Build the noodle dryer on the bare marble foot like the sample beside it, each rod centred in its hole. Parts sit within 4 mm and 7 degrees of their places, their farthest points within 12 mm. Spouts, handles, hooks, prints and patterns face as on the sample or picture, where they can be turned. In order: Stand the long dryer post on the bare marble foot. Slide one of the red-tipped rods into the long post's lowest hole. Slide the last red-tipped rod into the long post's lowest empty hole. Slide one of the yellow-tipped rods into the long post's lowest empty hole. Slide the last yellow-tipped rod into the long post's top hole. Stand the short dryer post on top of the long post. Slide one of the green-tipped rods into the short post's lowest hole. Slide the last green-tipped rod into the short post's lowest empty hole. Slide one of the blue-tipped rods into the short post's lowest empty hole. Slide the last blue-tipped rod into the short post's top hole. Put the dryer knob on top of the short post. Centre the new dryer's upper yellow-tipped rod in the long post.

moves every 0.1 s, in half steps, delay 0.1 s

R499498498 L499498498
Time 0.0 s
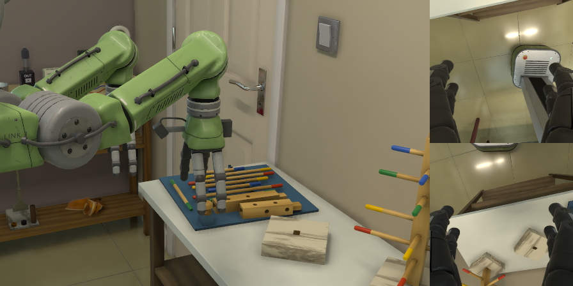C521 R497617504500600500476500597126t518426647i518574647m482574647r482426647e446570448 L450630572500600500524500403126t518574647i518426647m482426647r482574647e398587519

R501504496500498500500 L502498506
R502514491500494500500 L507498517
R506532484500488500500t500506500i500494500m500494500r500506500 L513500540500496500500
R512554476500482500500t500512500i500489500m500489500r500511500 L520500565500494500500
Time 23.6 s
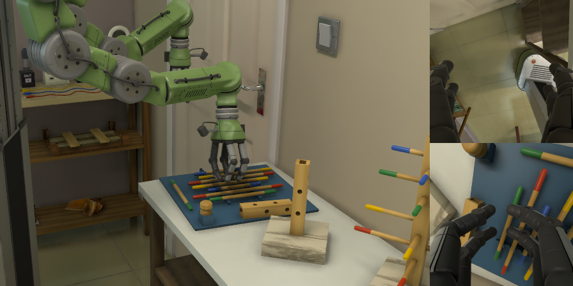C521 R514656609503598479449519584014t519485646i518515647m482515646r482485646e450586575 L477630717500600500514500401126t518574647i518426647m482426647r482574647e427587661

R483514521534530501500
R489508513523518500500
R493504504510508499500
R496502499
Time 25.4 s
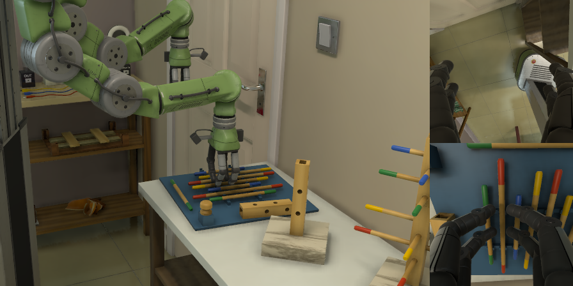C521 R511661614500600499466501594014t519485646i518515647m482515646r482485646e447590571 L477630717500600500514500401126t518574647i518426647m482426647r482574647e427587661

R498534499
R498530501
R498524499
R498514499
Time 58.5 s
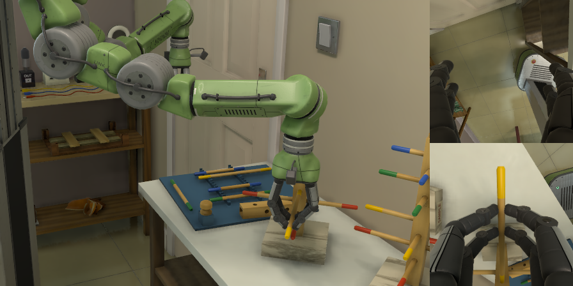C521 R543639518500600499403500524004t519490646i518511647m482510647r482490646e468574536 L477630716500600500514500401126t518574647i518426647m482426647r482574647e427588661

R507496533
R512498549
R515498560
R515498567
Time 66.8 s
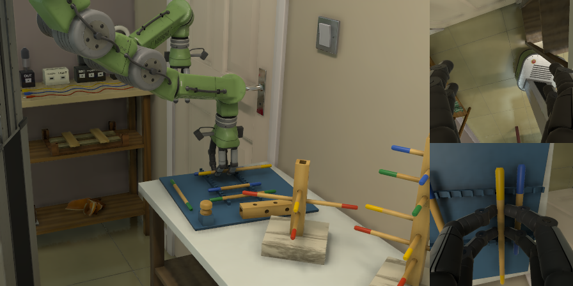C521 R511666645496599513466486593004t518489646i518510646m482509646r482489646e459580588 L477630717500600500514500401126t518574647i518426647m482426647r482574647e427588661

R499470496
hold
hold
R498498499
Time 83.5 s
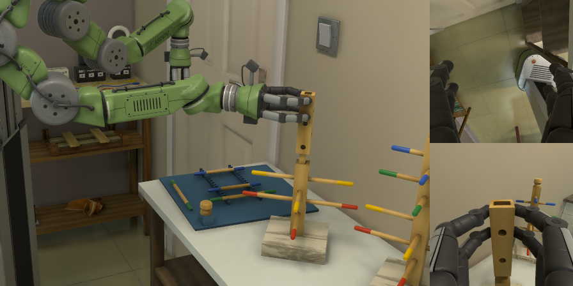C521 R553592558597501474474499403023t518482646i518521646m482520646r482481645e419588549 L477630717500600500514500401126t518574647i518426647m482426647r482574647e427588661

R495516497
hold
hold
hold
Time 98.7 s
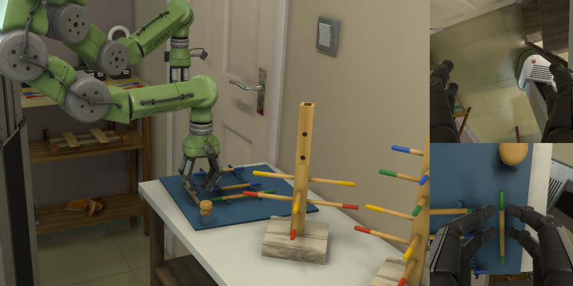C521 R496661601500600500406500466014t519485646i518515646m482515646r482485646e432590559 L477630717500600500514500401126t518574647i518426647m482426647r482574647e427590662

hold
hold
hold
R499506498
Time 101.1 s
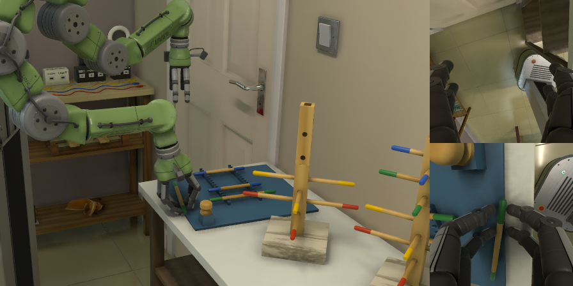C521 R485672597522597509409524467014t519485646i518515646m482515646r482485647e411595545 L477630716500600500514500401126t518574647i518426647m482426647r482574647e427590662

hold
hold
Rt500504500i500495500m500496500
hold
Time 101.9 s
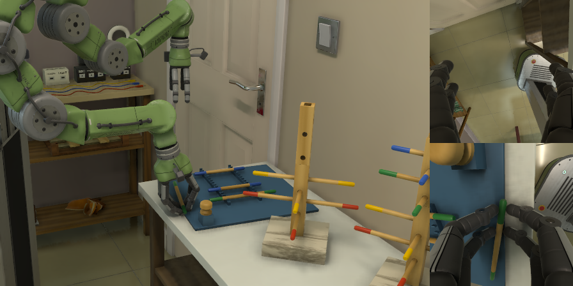C521 R485672597522597509409524467008t519490647i518515647m482509647r482484647e411595545 L477630717500600500514500401126t518574647i518426647m482426647r482574647e427590662

Rt500501499i500497499m500499499r500502499
Rt500506497i500490496m500493496r500509497
Rt500511495i500484493m500487493r500515494
Rt500514494i500482492m500483492r500518493
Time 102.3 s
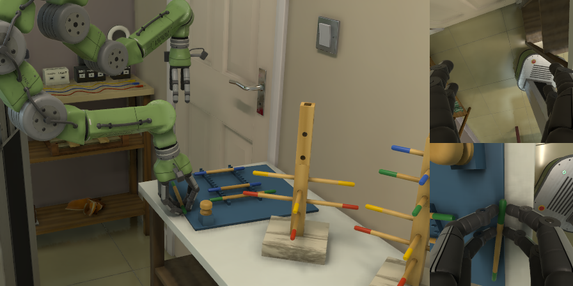C521 R484672597522597509409524467006t519490646i518513646m482508646r482486646e411595545 L477630717500600500514500401126t518574647i518426647m482426647r482574647e427590662

R499496498t500513494m500484493r500516493
R499486498
R499470498
R498456499m500484492
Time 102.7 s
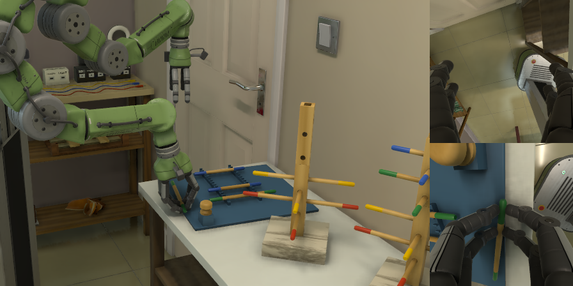C521 R485670597522597509409524467005t519492646i518512646m482507646r482487646e411595545 L477630717500600500514500401126t518574647i518426647m482426647r482574647e427590662

R498454499
R498464501
R500478500
hold
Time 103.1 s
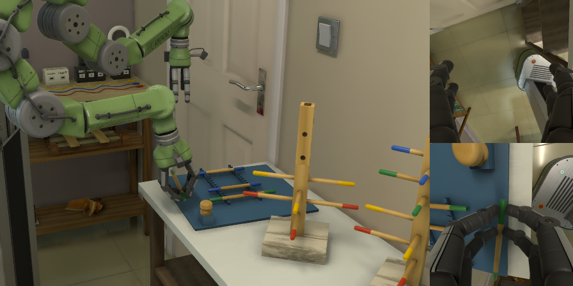C521 R484662597522597509409524467005t519492646i518512646m482507646r482487646e410593544 L477630717500600500514500401126t518574647i518426647m482426647r482574647e427590662

hold
hold
R504490486500504500500
R513480471501506502500e499486502 Le500502500
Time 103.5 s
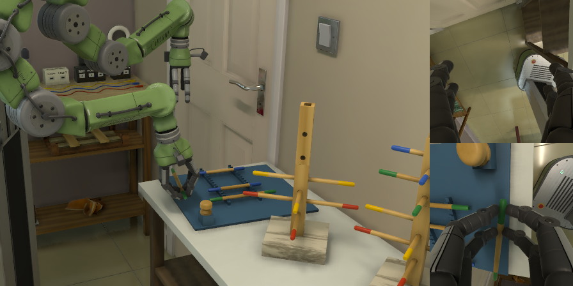C521 R485662597522597509409524467005t519492646i518512646m482507646r482487646e410593545 L477630717500600500514500401126t518574647i518426647m482426647r482574647e427590662

R528466451499508504500
R539454433500510506500
R547446422500512506500
R551442417500514506500
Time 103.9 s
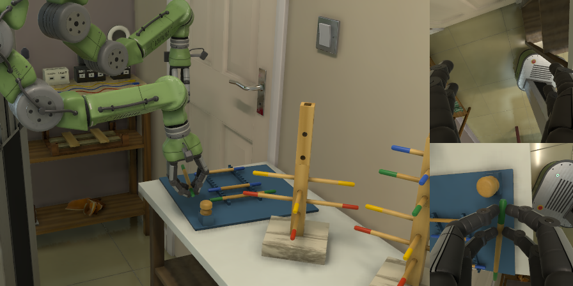C521 R491654586519598508406521473005t519492646i518512646m482507646r482487646e410590546 L477630717500600500514500401126t518574647i518426647m482426647r482574647e427590662

R553444414500514506500
R553446414500514506500
R552448412498514507500
R554448412498514507500
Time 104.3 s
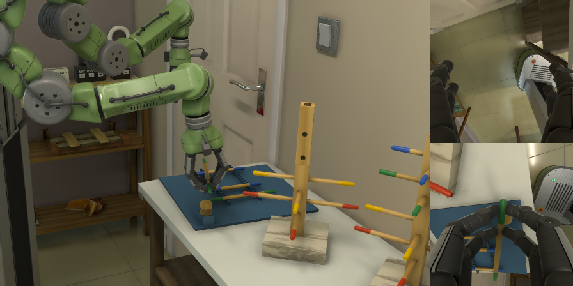C521 R504641566515599506403516484005t519492646i518512646m482507646r482487646e419586549 L477630717500600500514500401126t518574647i518426647m482426647r482574647e427590662

R554452410498514507500
R554454410498514507500
R554456410500514506500
R555458409500514506500
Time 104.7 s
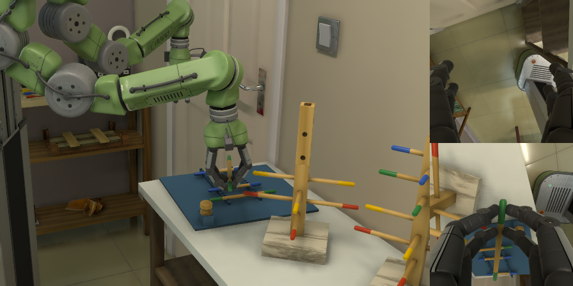C521 R514633550511599505401511492005t519492646i518512646m482507646r482487646e429583548 L477630717500600500514500401126t518574647i518426647m482426647r482574647e427590662

R555462408498514507500
R555462409498514507500
R555466408500514506500
R555468408500514506500
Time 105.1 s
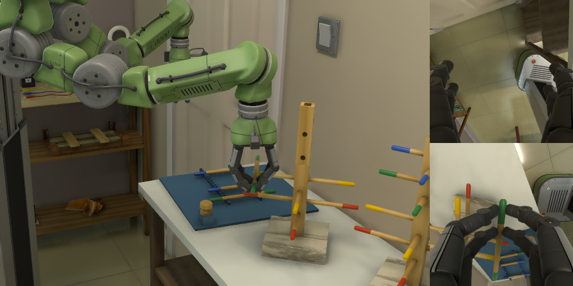C521 R527624528505600504400505504005t519492646i518512646m482507646r482487646e449574541 L477630716500600500514500401126t518574647i518426647m482426647r482574647e427590662

R555470408499512504500
R553474414499512504500
R545480439499510504500
R534486467499508502500
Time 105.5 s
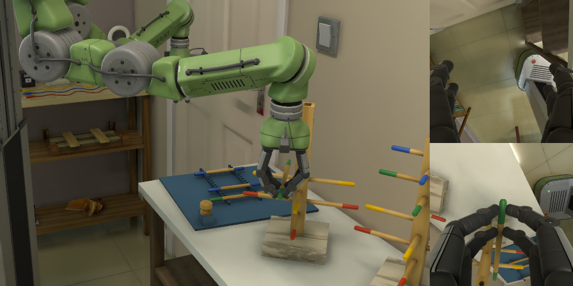C521 R537620512501600504401501512005t519492646i518512646m482507646r482487646e462567534 L477630716500600500514500401126t518574647i518426647m482426647r482574647e427590662

R519492495
R509496510
hold
R497498505
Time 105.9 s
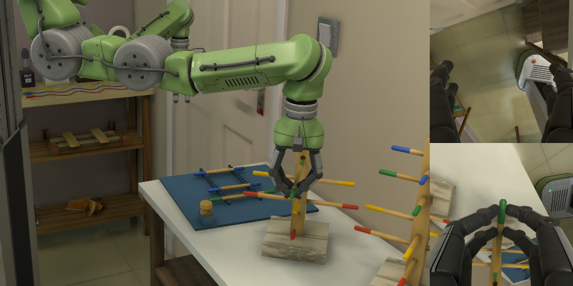C521 R542618511501600504401500514005t519492646i518512646m482507646r482487646e468563531 L477630716500600500514500401126t518574647i518426647m482426647r482574647e427590662

hold
hold
R499500502
R500498506
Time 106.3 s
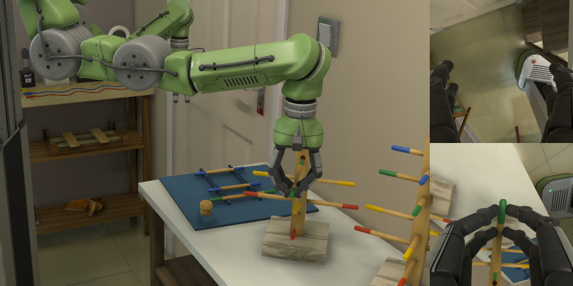C521 R542618511501600504401500514005t519492646i518512646m482507646r482487646e468564532 L477630716500600500514500401126t518574647i518426647m482426647r482574647e427590662

R500498515
R502498520
R502498522
R504498520
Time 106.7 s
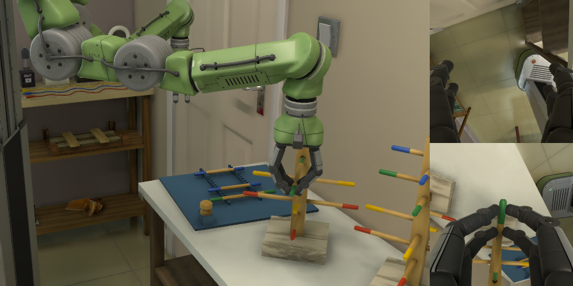C521 R543618515501600504401500514005t519492646i518512646m482507646r482487646e468564533 L477630716500600500514500401126t518574647i518426647m482426647r482574647e427590662

R502498514
R500498508
hold
hold
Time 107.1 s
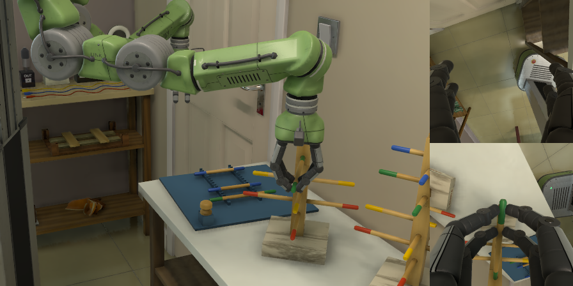C521 R543618517501600504401500514005t519492646i518512646m482507646r482487646e468564534 L477630716500600500514500401126t518574647i518426647m482426647r482574647e427590662

hold
hold
hold
R496498501
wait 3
R500498506502500499500
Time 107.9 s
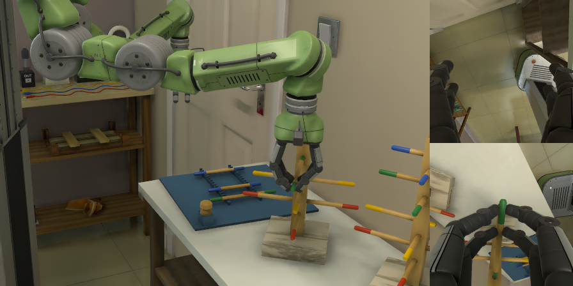C521 R543618517501600504401500514005t519492646i518512646m482507646r482487646e468564534 L477630716500600500514500401126t518574647i518426647m482426647r482574647e427590662

R503498518
R509498539
R514498556
R515498568
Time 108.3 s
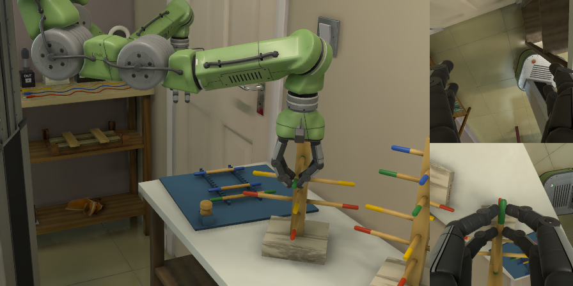C521 R545618525501600504401500514005t519492646i518512646m482507646r482487646e469564537 L477630716500600500514500401126t518574647i518426647m482426647r482574647e427590662

R516498572e513494530 Le502502501
R515498568e512494528
R512498559e511498524
R507498538e509498516
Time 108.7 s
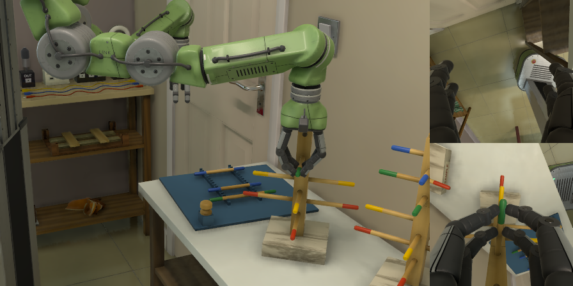C521 R549618539501600504401500514005t519492646i518512646m482507646r482487646e471564543 L477630717500600500513500401126t518574647i518426647m482426647r482574647e427590662

R504498520e505500505 Le500492500
Re503498503 Le500494500
hold
R498500499502500499500
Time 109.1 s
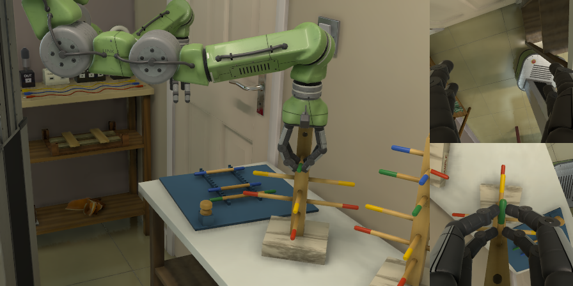C521 R549618542501600504401500514005t519492646i518512646m482507646r482487646e472563544 L477630716500600500514500401126t518574647i518426647m482426647r482574647e427590661

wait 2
Rt500509496i500488495m500487494r500512495
Rt500503499i500496499m500496499r500504499
Rt500499500i500501500m500501500r500499500
Rt500499500i500501500m500501500r500499500
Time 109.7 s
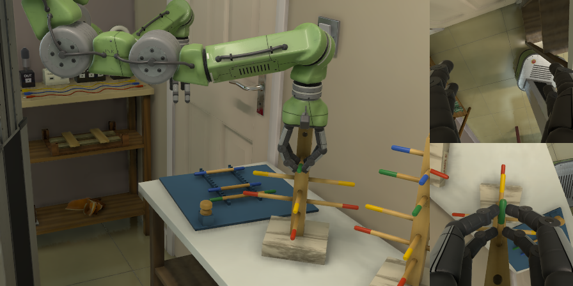C521 R550618542501600505401500514006t519491646i518513646m482508646r482487646e472563544 L477630716500600500514500401126t518574647i518426647m482426647r482574647e427590661

Rt500498499i500501499m500502499r500498499
Rt500498500i500502500r500498500
Rt500494500i500505500m500506500r500496500
Ri500504500m500507500
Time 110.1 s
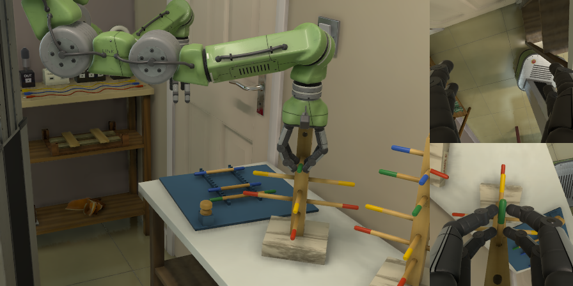C521 R550618542501600505401500514011t519488646i518515646m482510645r482484646e472563544 L477630716500600500514500401126t518574647i518426647m482426647r482574647e427590661

Rt500496500i500502500m500506501r500498500
Rr500501500
R498496499i500499500r500501500
R497490497
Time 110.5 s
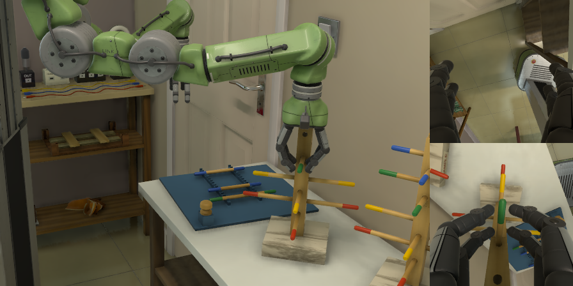C521 R550618542501600505401500514019t519483646i518518646m482517646r482482646e472563544 L477630716500600500514500401126t518574647i518426647m482426647r482574647e427590661

R496482493t500499500
R489474482500502500500
R478470475500506500500
R456482483498512501500
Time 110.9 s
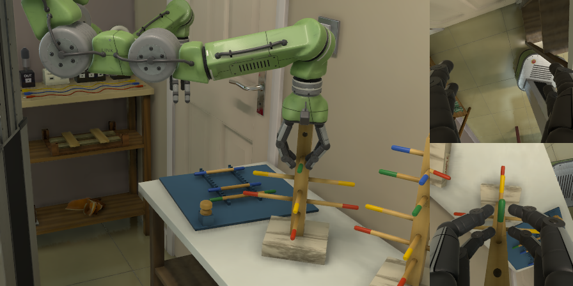C521 R548614539501600505401500515019t519482646i518517646m482517646r482483646e470562543 L477630717500600500514500401126t518574647i518426647m482426647r482574647e427590661

R432500503498520501500t500502500i500498500m500498500r500502500
R416516526498526501500i500497499m500496499r500503499
R410526542499530502500t500506498i500491497m500490497r500509497
R411536554499532502500t499500500i500500501m500499500r500500501
